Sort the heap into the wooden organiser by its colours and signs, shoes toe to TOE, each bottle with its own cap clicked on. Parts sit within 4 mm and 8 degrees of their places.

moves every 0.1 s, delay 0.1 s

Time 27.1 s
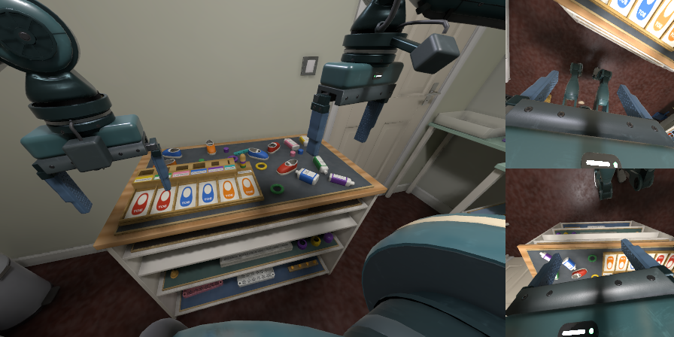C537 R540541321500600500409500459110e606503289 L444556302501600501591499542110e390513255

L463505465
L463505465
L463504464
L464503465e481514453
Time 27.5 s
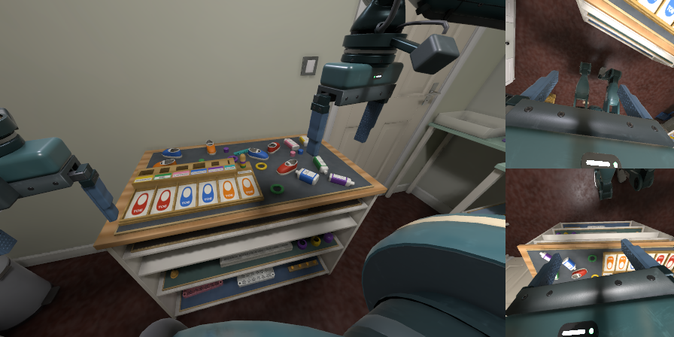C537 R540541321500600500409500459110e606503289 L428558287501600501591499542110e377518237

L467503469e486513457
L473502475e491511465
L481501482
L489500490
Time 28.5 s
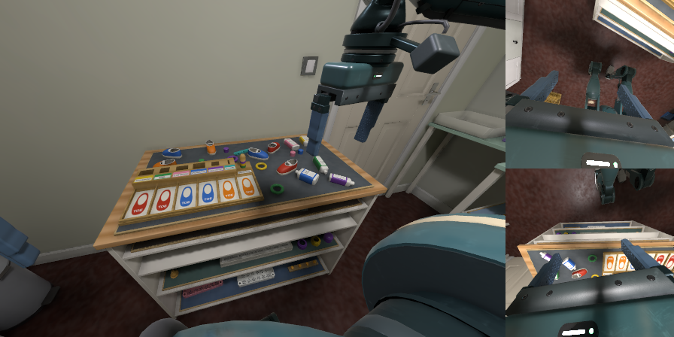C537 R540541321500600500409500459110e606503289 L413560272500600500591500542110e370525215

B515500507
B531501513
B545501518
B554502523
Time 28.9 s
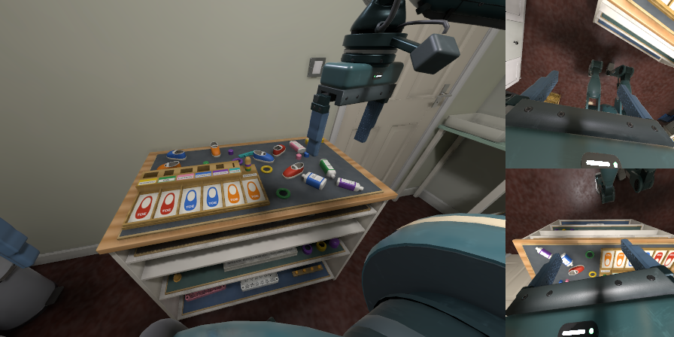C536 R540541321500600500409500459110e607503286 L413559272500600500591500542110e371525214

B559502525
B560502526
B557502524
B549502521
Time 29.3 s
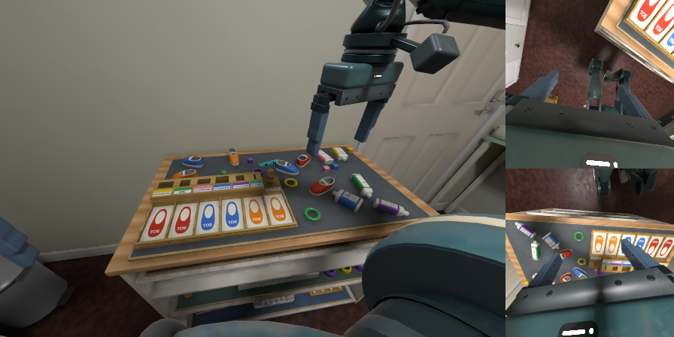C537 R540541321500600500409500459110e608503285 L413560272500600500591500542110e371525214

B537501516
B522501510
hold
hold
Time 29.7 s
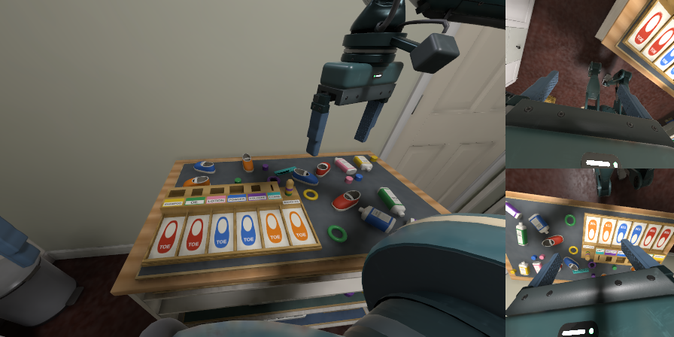C537 R540541320500600500409500459110e606503288 L413560272501600500591500542110e370525215

hold
hold
hold
hold
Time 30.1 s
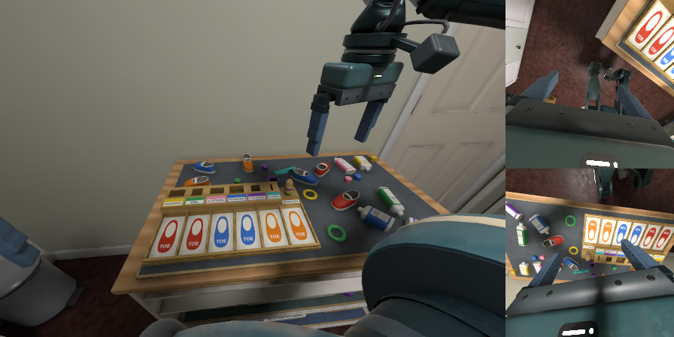C537 R540541321500600500409500459110e606503288 L413560272500600500591500542110e370525215

R507498505500507500460
R514498511500514500460
R521509517500522500460
R525523521500528500461
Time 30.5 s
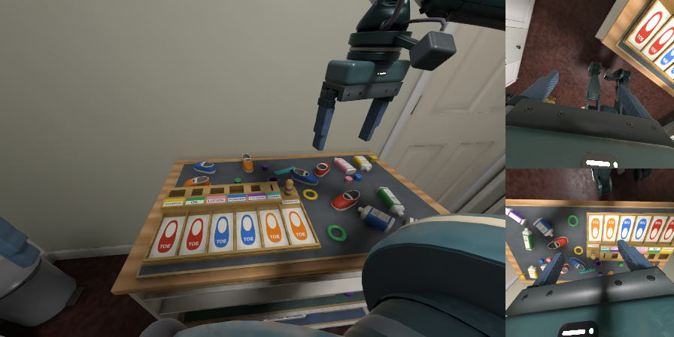C537 R544541324500600500404500472094e607504288 L413560272500600500591500542110e370525215

R529536524500531500500
R530543524500532500500
R528546523500531500500e516541503
R526548523500530500500e512526496
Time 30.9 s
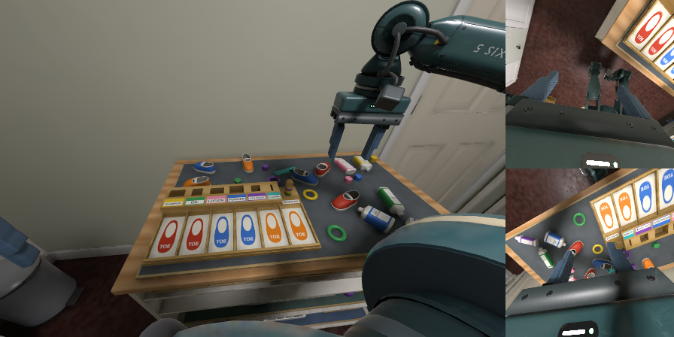C537 R556557333500600499402500518060e614517289 L413559272500600500591500542110e370525215

R526550523500529500500e510517492
R527549522500528500500e508513492
R527549521500528500500e504508495
R527549522500529499500e502504498
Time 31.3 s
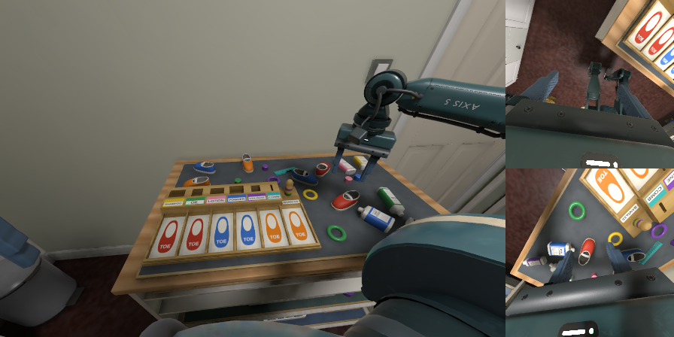C537 R568578342499600499418500557060e618527287 L413560272500600500591500542110e370525215

R527547522500530499500
R526544522500529500500
R522535519501524500500
R517526515501518500500
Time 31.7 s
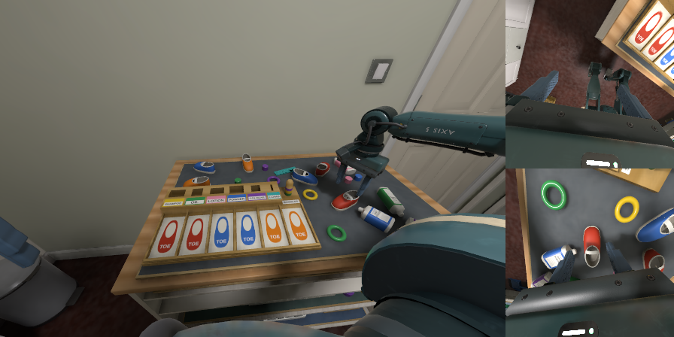C537 R580598351500600499448501586060e618530288 L413560272500600500591500542110e370525215

R511516509500512500500
R506509504500506500500
R502504502
hold
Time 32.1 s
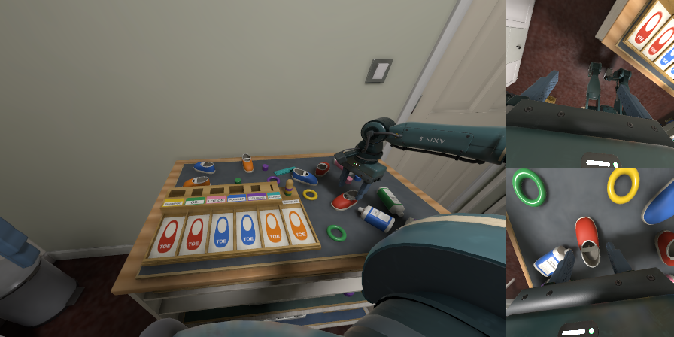C537 R584604354500600499462501592060e618533290 L413560272500600500591500542110e370525215

hold
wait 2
R501502499500501499500
R503504498
R502509499
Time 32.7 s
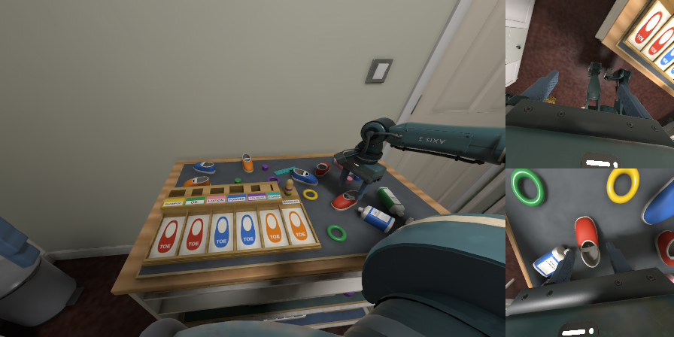C537 R584604354500600499462501593060e618533290 L413560272500600500591500542110e370525215

R501513500
R500517500
R501516500
R500514500
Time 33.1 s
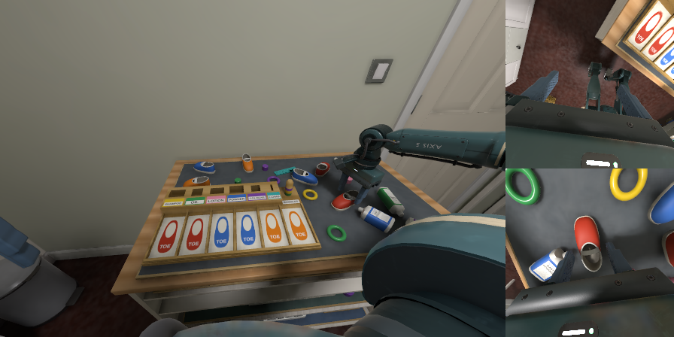C537 R585609354501600499462501593060e618534290 L413560272500600500591500542110e370525215

R500511500
hold
hold
R500500500
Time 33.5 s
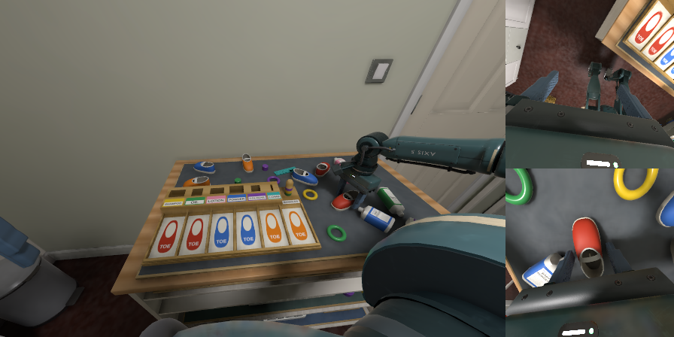C537 R585614353501600499462501593060e618536291 L413560272500600500591500542110e370525215

R500500500500500500493
hold
R500500500500500500493
R500500500500500500493
hold
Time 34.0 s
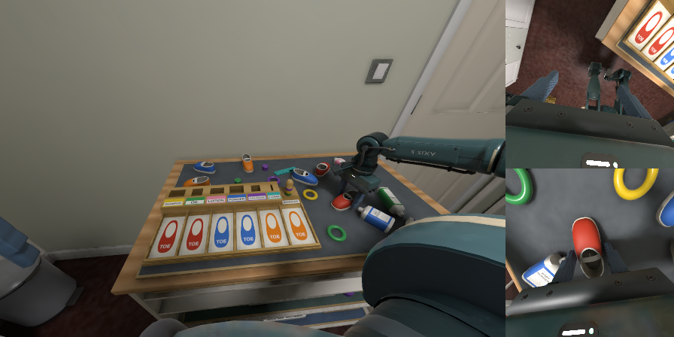C537 R585614354501600499462501593052e618536291 L413560272500600500591500542110e370525215

R500500500500500500493
hold
R500500500500500500493
hold
R500500500500500500493
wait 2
R500488500
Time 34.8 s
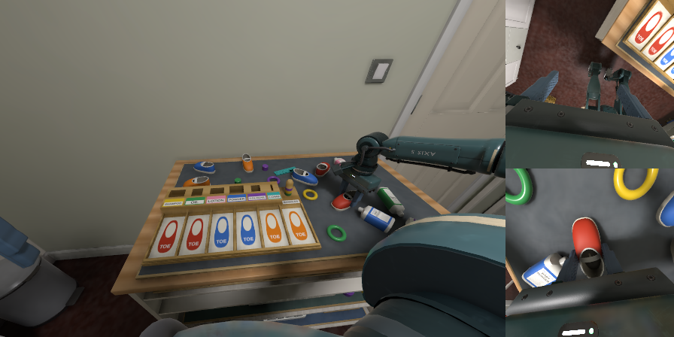C537 R585614354501600499462501593042e618536291 L413560272500600500591500542110e370525215

R498475499500499500500
R487463497500496500500
R473460494500493500500
R461466491500490500500
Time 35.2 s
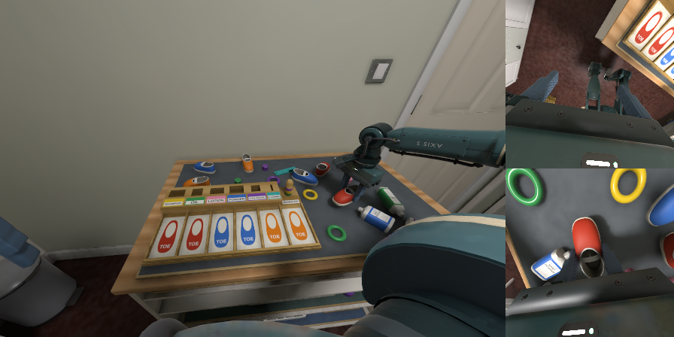C537 R582605353501600499460501592042e618533290 L413560272500600500591500542110e370525215

R455476489500488500500e493559520
R449484488500487500500e480579531
R443487488500486500500e466569539
R439489488500484500500e460540541
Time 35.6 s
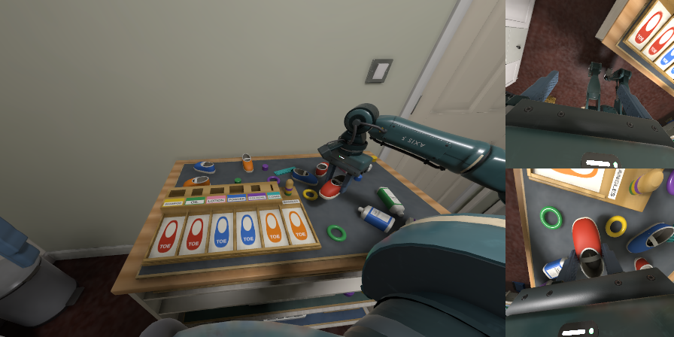C537 R563593349500600499446501584042e615553297 L413559272500600500591500542110e370525215

R437492487500484500500e460516539
R438495486500484500500e462501536
R438496486500484500500e462493534
R438497486500484501500e459487532
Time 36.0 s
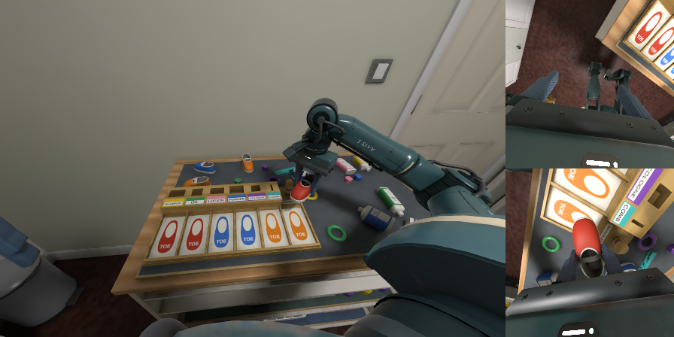C537 R537590344501600500428501569042e598564314 L413559272500600500591500542110e370525215

R437498486500484501500e457482530
R437499486499484501500e456478527
R437499486499485501500e452474524
R437501486499485501500e451470519
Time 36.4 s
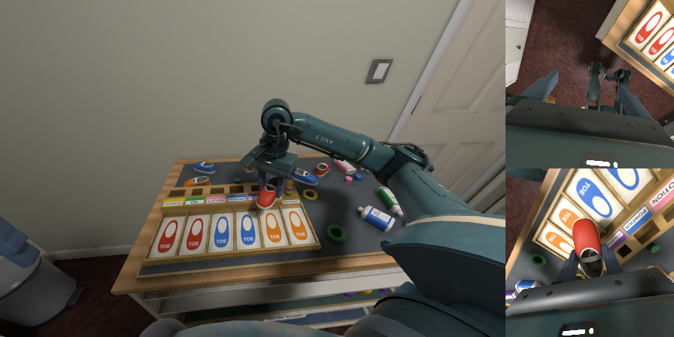C537 R510589339501600500414501551042e580557328 L413559272500600500591500542110e370525215

R438502486500484501500e447474515
R438503486500484501500e444486509
R438505486500484501500
R437506487499485501500
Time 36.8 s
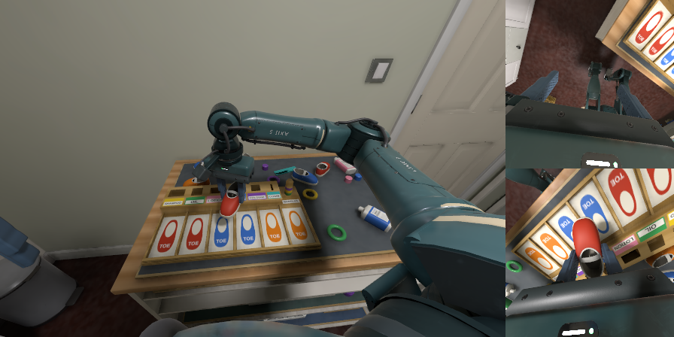C537 R484590333502600500404502529042e557547334 L413560272500600500591500542110e370525215

R438511486499485501500
R439514487500485501500
R441518486500485501500
R451523489500488501500
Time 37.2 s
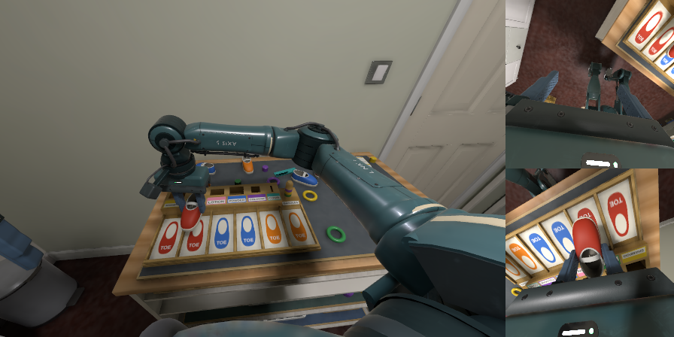C537 R458595328502600500400502507042e531549333 L413561272500600500591500542110e370526215

R464526492499491502500
R479523496499495502500
R490516499500497501500
R497508500
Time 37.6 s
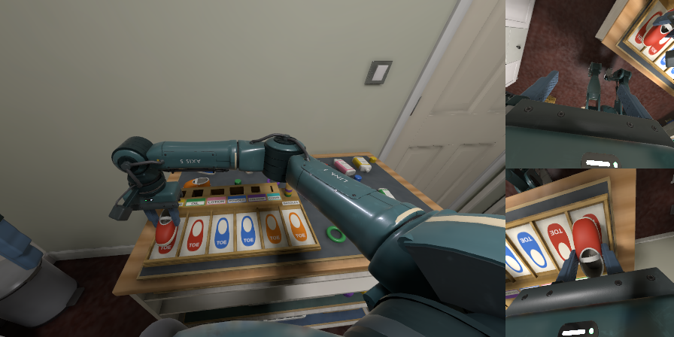C537 R442605325501600499400501493042e516553327 L413561272500600500591500542110e370526215

R500503500
hold
hold
R499505501
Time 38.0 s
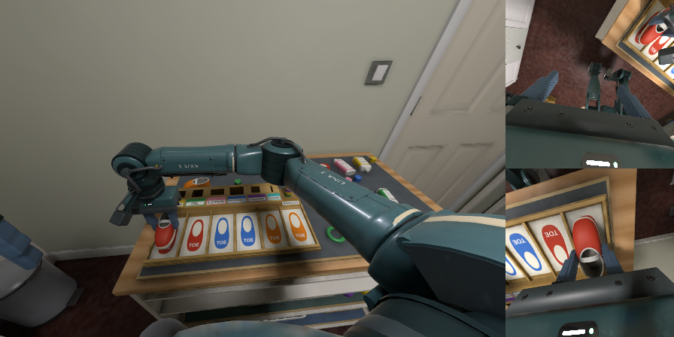C537 R441607325501600500400501492042e515554327 L413561272500600500591500542110e370526215

R498509501
R498511500
R499509500
R500507500
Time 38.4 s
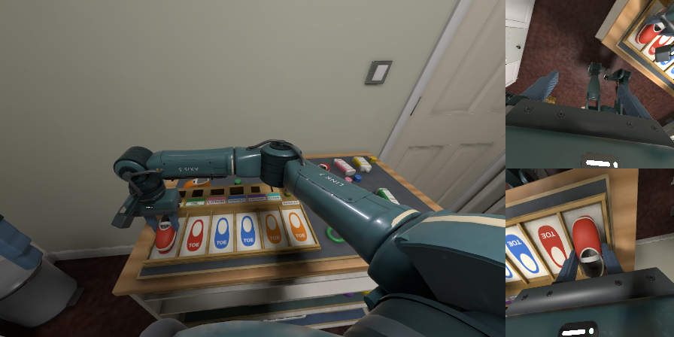C537 R440610325501600500400501492042e515555326 L413561272500600500591500542110e370526215

R500505500
hold
hold
hold
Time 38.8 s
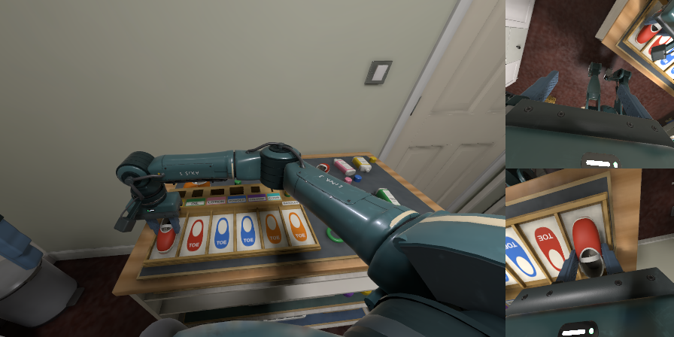C537 R440612325501600500400501492042e515556326 L413561272500600500591500542110e370526215

R500500500499500500513
hold
hold
hold
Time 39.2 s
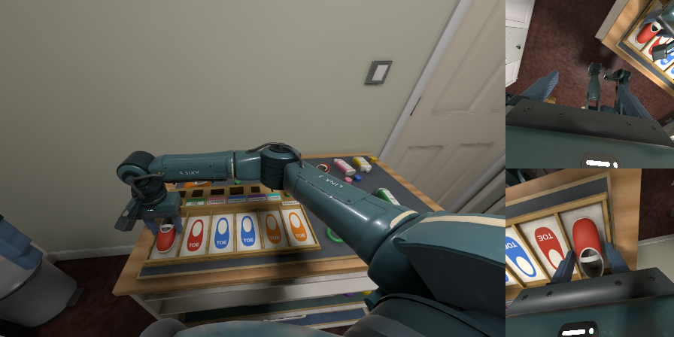C537 R440612325501600499400501492055e515556326 L413561272500600500591500542110e370526215

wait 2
R500485501500501500500
R500472504500503501500
R502472516500513504500
R504483529498525508495
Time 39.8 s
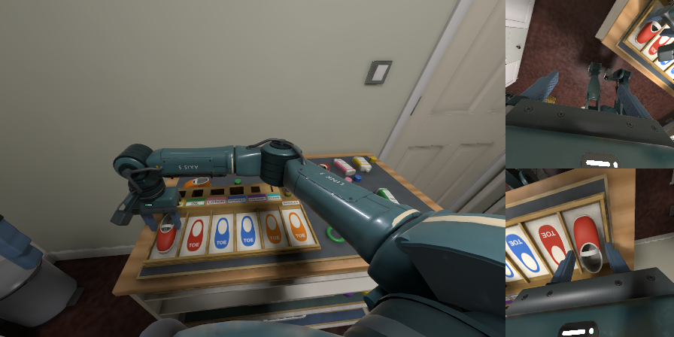C537 R440606325500600499400500494055e515554327 L413561272500600500591500542110e370526215

R504490538497531510500
R504495539495532510500
R504497538494531509500
R504498538493531509500
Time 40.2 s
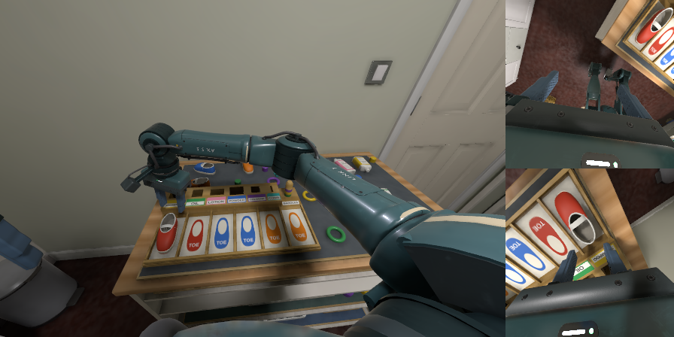C537 R442601339487599498407488534050e523553330 L413561272500600500591500542110e370526215

R504499538492531510500
R504499538491531510500
R504500538490530509500
R504501538489530509500
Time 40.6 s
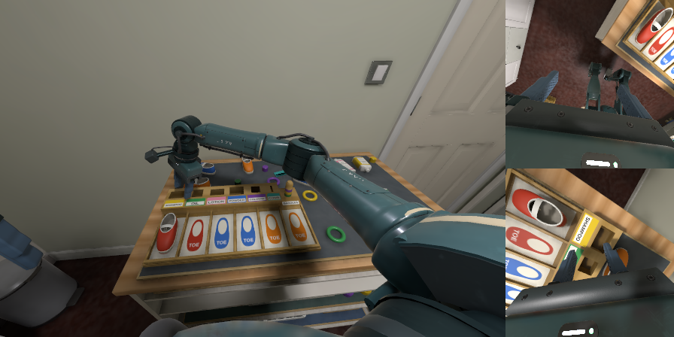C537 R444601356471596497434483573050e530556332 L413561272500600500591500542110e370526215

R504502537488529509500
R504503536487527509500
R503507531488522507500
R502509524491517505500
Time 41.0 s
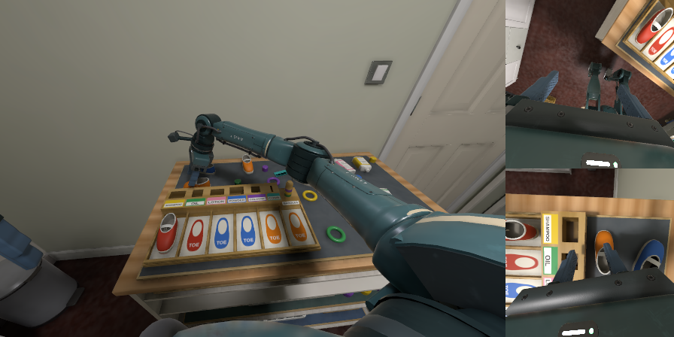C537 R446602371457590496473492596050e532558332 L413561272500600500591500542110e370526215

R501508514495511504500
R501506507497506502500
R500504503
hold
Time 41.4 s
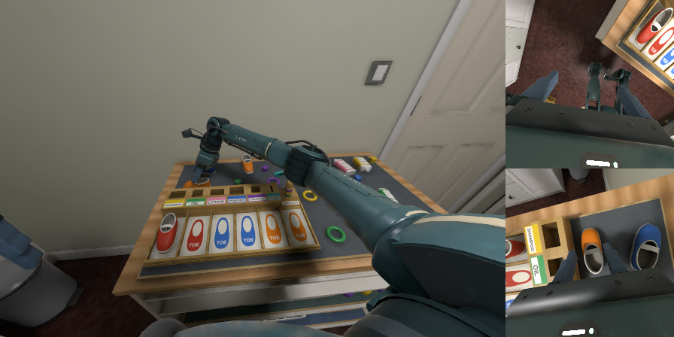C537 R448605378451587496492500600050e531560331 L413561272500600500591500542110e370526215

hold
hold
hold
hold
R500506500
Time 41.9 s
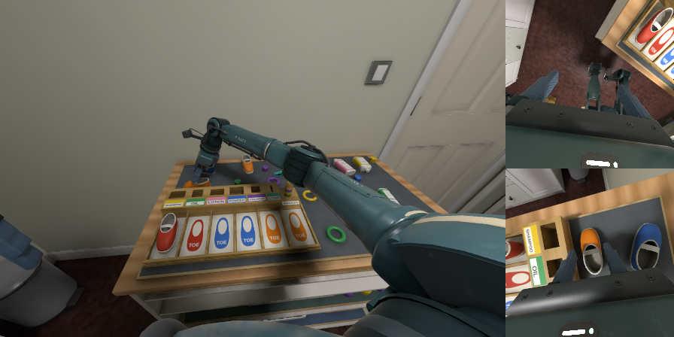C537 R447605378451587496492500600050e530560331 L413561272500600500591500542110e370526215

R500513501500501500500
R500518500
R500517500
R500515500
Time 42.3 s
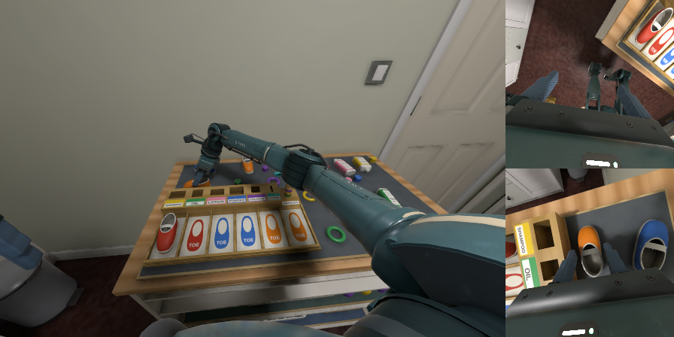C537 R447612379451587496493500600050e530563330 L413561272500600500591500542110e370526215

R500512500
hold
hold
R500500500
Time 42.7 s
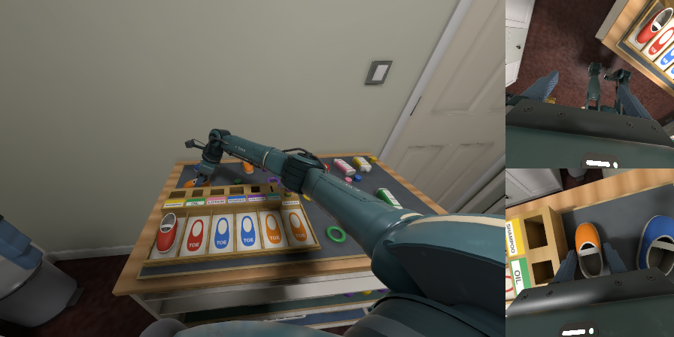C537 R447615379451587496492500600050e529564330 L413561272500600500591500542110e370526215

R500500500500500500493
hold
R500500500500500500493
R500500500500501500493
hold
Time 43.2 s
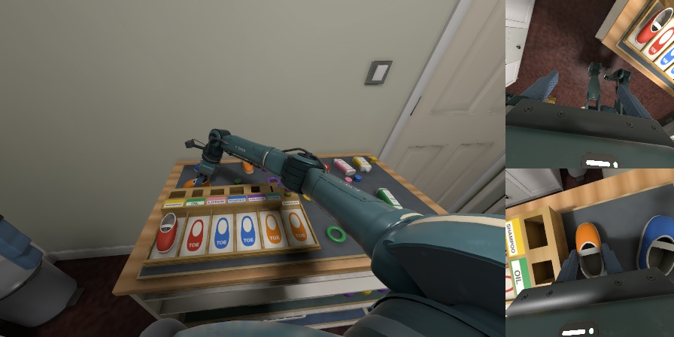C537 R447615379451587496492500600042e529564330 L413561272500600500591500542110e370526215

hold
R500500500500499500493
hold
hold
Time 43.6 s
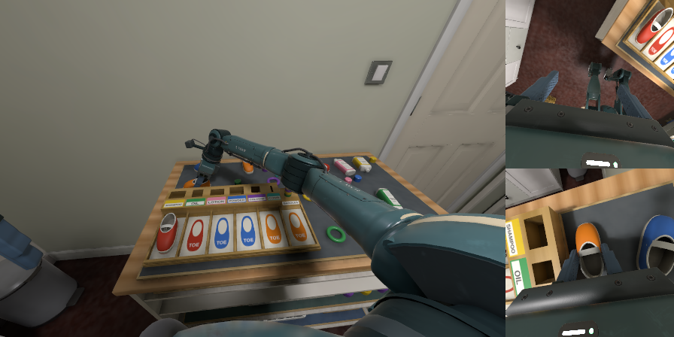C537 R447615379451587496492500600041e530564330 L413561272500600500591500542110e370526215

R500489500
R500476500
R504462498501498499500
R510455493501494498500
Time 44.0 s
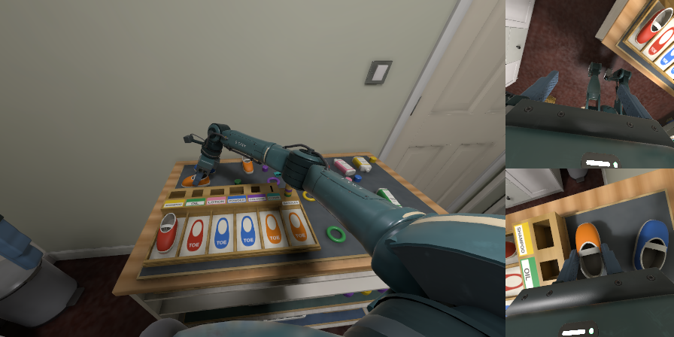C537 R447608378451587496492500600041e530562331 L413561272500600500591500542110e370526215

R521453486503487497500
R531457479503480495500
R541467473503474493500
R546476469503470493500
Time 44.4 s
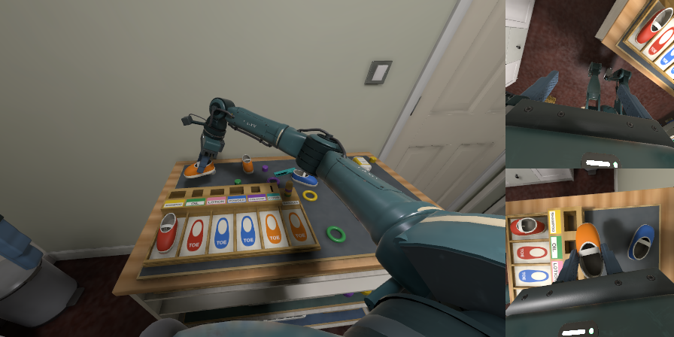C537 R459588370460591488466497594041e542553334 L413561272500600500591500542110e370526215

R549485468502469494500
R549491468501468495500
R548496467499467496500
R549499467497467497500
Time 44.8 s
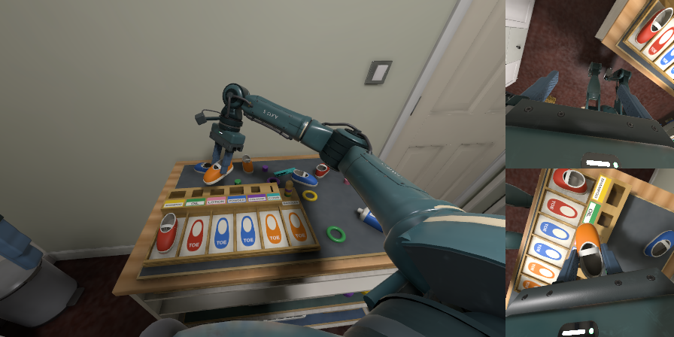C537 R477583358473593477432499573041e553551335 L413561272500600500591500542110e370526215

R549503467496467498500e532499496
R549506467495467499500e536492494
R548511467494468500500e537490492
R547518468492469501500e533497491
